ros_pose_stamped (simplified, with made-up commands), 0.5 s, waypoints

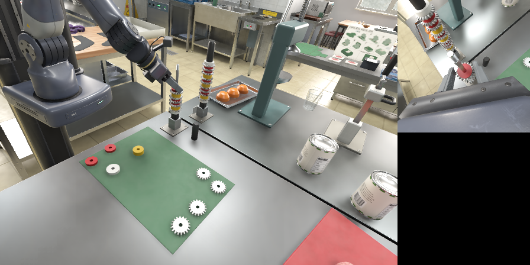R 492 160 181, 43 56 -71, 79 -61 1, 44. Base. Camera 859 -420 512, -32 73 -61, 87 48 11
pose: {position: {x: 0.4925, y: 0.1600, z: 0.1807}, orientation: {x: -0.827, y: -0.411, z: -0.345, w: 0.167}}
gripper: {position: 0.0439}
base: {forward: 0.0000, left: 0.0000, turn_left: 0.000}

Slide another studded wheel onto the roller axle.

pose: {position: {x: 0.4785, y: 0.1266, z: 0.1923}, orientation: {x: -0.827, y: -0.411, z: -0.345, w: 0.167}}
gripper: {position: 0.0479}
base: {forward: -0.0001, left: 0.0000, turn_left: 0.000}
